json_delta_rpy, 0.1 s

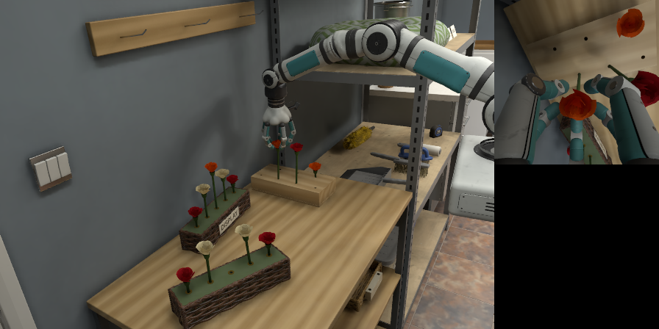R 765 -181 210, 5 -9 -100, -21 97 -10, 43, tips 0 -30 147, 28 -9 148, 17 24 148, -17 24 147, -28 -9 148. Base. Camera 144 1067 744, 48 -78 -40, -87 -49 -8

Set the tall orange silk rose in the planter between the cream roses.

{"arm": {"position": {"x": 0.7, "y": 0.4, "z": 0.2}, "grip": 0.17, "thumb": {"thumb_x": 0.0, "thumb_y": 1.1, "thumb_z": -1.3}, "index": {"index_x": -2.2, "index_y": 0.7, "index_z": -2.2}, "middle": {"middle_x": -2.2, "middle_y": -3.5, "middle_z": -2.2}, "ring": {"ring_x": 1.4, "ring_y": -2.0, "ring_z": -1.8}, "little": {"little_x": 2.6, "little_y": 0.7, "little_z": -2.2}}}
